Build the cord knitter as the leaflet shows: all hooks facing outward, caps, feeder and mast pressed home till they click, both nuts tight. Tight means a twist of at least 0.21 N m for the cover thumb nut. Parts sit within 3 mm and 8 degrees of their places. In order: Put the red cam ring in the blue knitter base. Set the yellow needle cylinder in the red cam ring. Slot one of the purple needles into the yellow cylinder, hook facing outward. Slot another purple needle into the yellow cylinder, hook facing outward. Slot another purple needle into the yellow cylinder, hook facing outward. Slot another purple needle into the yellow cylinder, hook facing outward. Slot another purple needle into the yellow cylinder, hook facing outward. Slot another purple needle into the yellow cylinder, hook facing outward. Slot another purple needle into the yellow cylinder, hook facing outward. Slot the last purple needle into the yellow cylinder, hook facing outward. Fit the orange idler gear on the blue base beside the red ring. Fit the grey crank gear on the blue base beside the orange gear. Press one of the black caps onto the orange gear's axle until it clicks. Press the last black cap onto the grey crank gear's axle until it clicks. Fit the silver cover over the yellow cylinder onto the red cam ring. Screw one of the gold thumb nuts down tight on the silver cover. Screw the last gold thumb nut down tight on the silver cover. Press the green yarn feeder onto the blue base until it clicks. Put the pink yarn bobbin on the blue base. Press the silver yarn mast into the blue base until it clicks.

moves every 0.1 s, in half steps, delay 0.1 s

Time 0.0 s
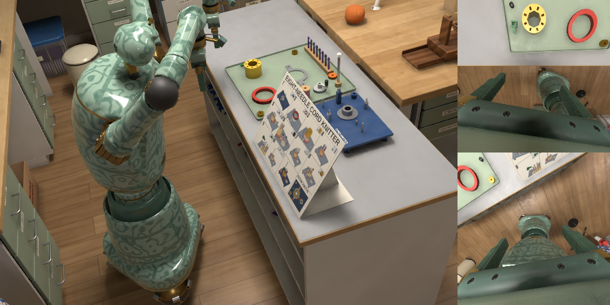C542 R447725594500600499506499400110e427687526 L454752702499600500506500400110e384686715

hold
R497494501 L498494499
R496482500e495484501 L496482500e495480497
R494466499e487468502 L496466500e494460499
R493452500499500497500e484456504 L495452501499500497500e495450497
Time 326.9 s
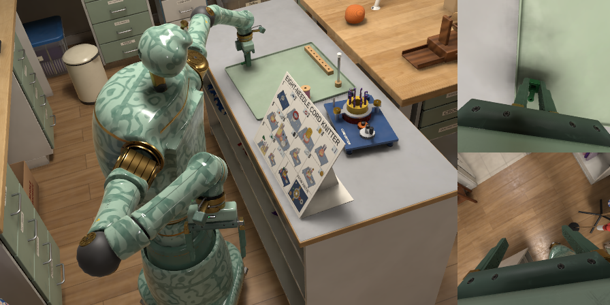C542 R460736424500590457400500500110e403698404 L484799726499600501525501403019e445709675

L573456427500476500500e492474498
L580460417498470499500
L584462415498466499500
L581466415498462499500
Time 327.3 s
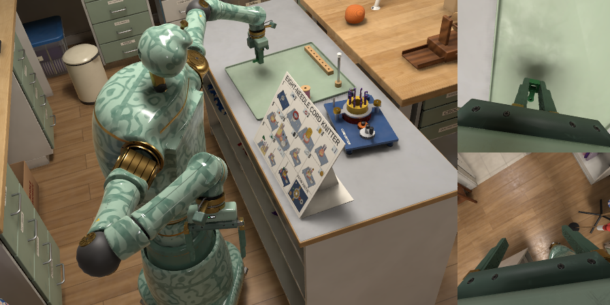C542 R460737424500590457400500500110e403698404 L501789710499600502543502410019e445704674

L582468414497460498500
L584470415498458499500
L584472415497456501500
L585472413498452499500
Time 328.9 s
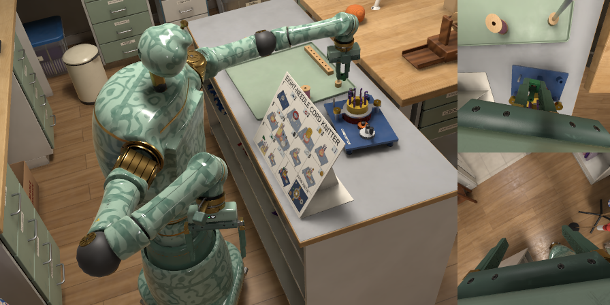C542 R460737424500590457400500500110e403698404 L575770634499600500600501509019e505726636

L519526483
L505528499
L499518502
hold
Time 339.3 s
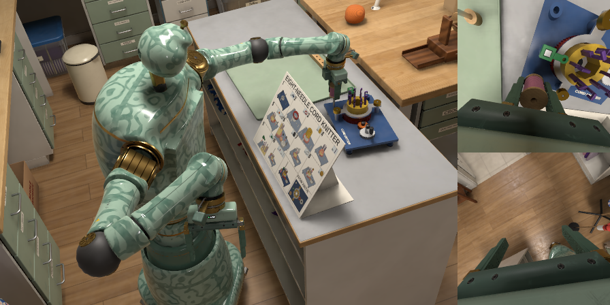C542 R460737424500591458400500500110e403698404 L563782628499600501524501403039e494736648

L496512502
L500510500
L498506499
hold
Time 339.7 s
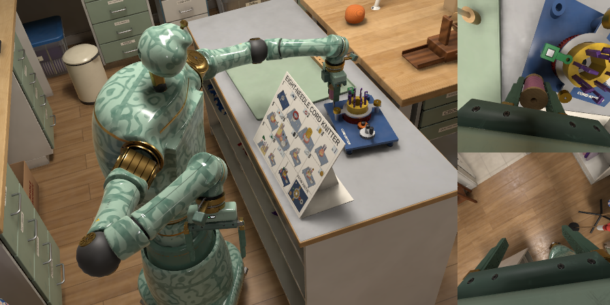C542 R460737424500591458400500500110e403698404 L562785628499600501524502403039e493737648

L499498502
hold
hold
L500516500
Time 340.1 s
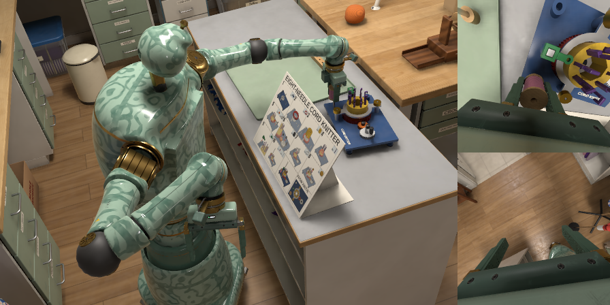C542 R460737424500591458400500500110e403698404 L562785628499600501524502403039e493737648

L500532500
L497540501
L497538501
L499530502
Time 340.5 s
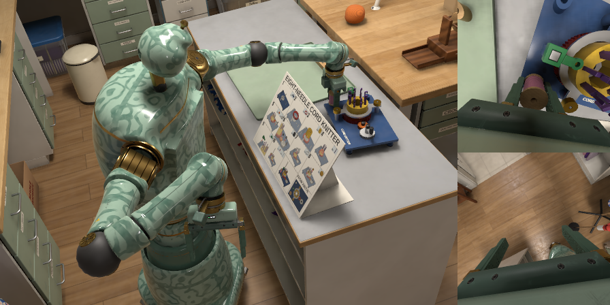C542 R460737424500591458400500500110e403698404 L562793628499600501524501403039e493740647

L499522502
L497512501
hold
hold
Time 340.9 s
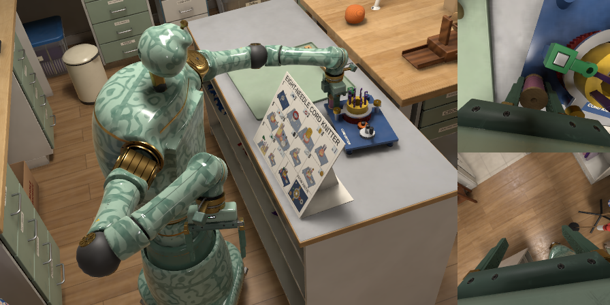C542 R460737424500591458400500500110e403698404 L562796628499600501524501403039e493741647

L497500501500500500510
hold
hold
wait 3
L500478500
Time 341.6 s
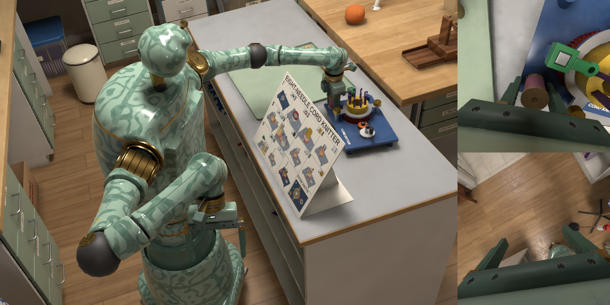C542 R460737424500591458400500500110e403698404 L562796629499600501524501403049e492741647

L500456500
L500444500
L499444502
L501448514501500498500
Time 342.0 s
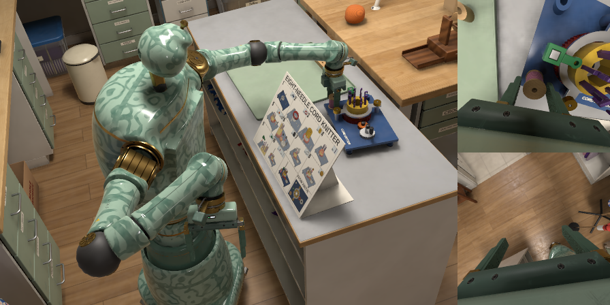C542 R460737424500591457400500500110e403698404 L562787628500600501524501403049e493737649

L504454533501496494500
L508458558505492484500
L513458586507488476500
L515460601508484470500
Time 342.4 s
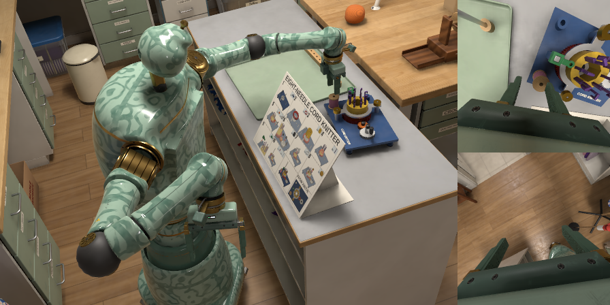C542 R460737424500591458400500500110e403698404 L564777638508600504528502404049e489732655

L517462607510482467487
L516470604513484470500
L515478597512486475500
L511492573508490482500
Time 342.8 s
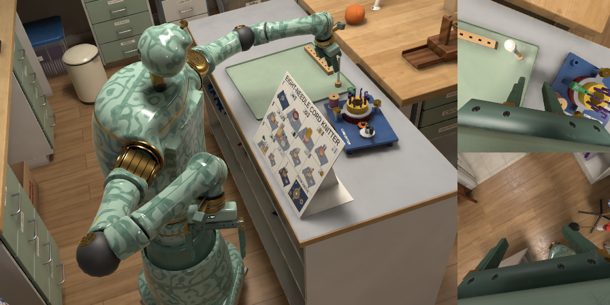C542 R460737424500591458400500500110e403698404 L567770661529595514540501409036e480728662

L504502549503494490500
L502504524502498497500
hold
L500500500501500498500
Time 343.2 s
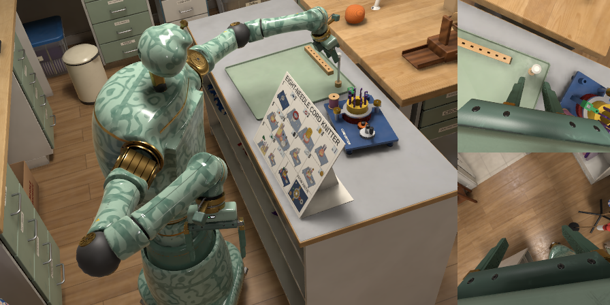C542 R460737424500591458400500500110e403698404 L569770670534592517544501410036e478727663

hold
hold
hold
L505516503
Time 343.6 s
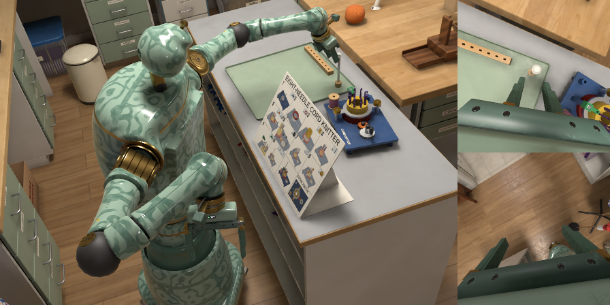C542 R460737424500591457400500500110e403698404 L569770670535592518544501410036e478727664

L512532507
L516540509
L515542511
L515542511
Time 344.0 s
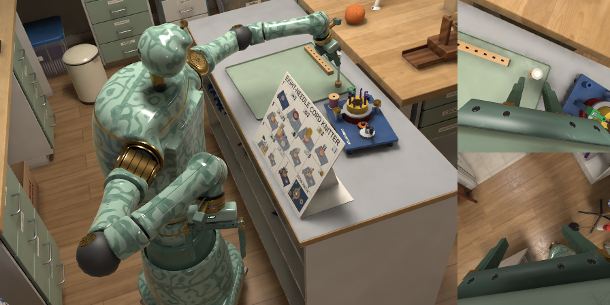C542 R460737424500591457400500500110e403698404 L571777672535592517544501410036e480731661

L516540509
L512532507
L507522504
hold
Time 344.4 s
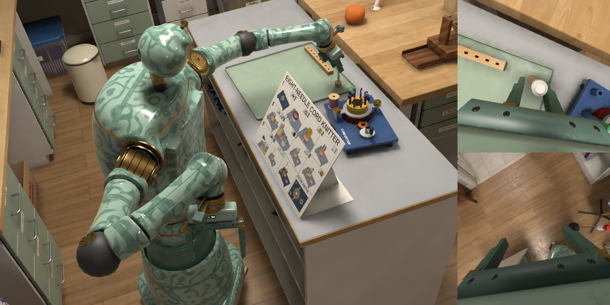C542 R460737424500591458400500500110e403698404 L574785674535592517544501410036e483734658

L500502500
hold
hold
L498498499500500500464
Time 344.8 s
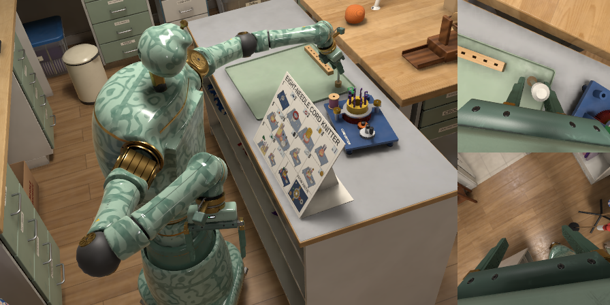C542 R460737424500591458400500500110e403698404 L575786674535592518544501410036e483734658

hold
L499498502
hold
hold
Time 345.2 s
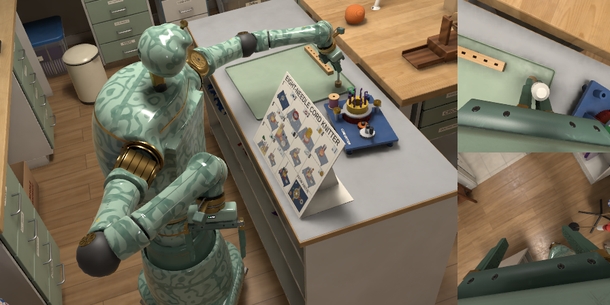C542 R460737424500591457400500500110e403698404 L575786674535592518544501410008e483734658

hold
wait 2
L498476499
L499454497
L507450483500502500500
